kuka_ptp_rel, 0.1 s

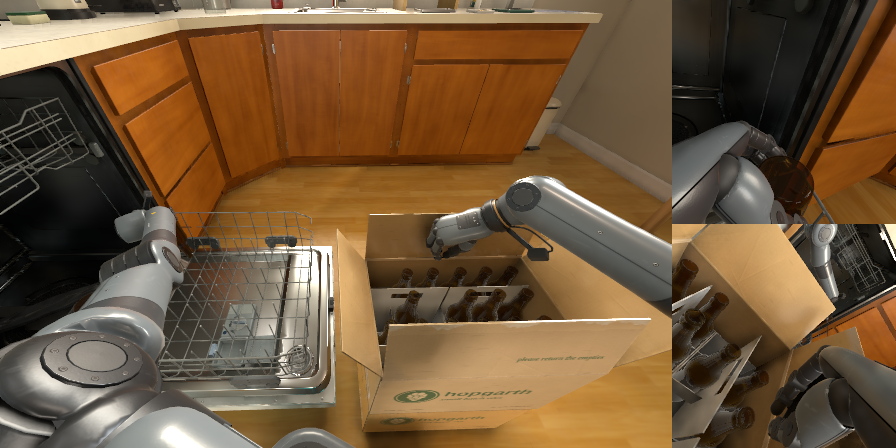R joints 66 49 -59 95 103 -62 -63, 594 -29 541, 25 8 -97, -32 95 0, 1, tips 17 36 123, 24 54 125, 6 51 124, -13 40 67. L joints 36 46 60 19 -8 -18 66, 504 860 416, 77 14 -62, 23 -97 8, 49, tips 17 -15 124, 26 -79 125, 6 -82 124, -14 -43 56. Torso joints 232. Base. Head 24 42. Camera 126 34 994, 68 30 -67, 41 -91 0

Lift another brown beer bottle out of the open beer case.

R: PTP_REL {A1 -0.19, A2 -0.01, A3 -0.09, A4 0.17, A5 -0.18, A6 0.20, A7 0.05}
R: GRIP(22.7)
R: SET_thumb({thumb_x 0.1, thumb_y -5.6, thumb_z 0.0})
R: SET_index({index_x 0.4, index_y 4.3, index_z 0.0})
R: SET_middle({middle_x 0.0, middle_y 4.4, middle_z 0.0})
L: GRIP(34.4)
